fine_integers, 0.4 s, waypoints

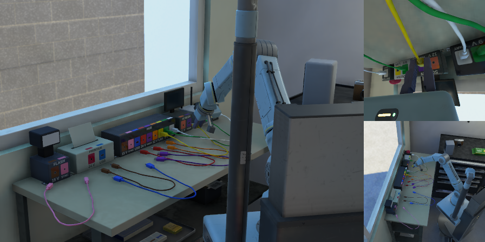R 722 123 51, 52 23 -82, -40 91 -1, 14. Base. Camera -1134 526 651, 94 -17 -29, -18 -98 1
72196,12344,5087,-5282,24880,1569,1423,0,0,0

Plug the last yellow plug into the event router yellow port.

79934,5137,5955,-7767,24327,2324,48,1,-2,4
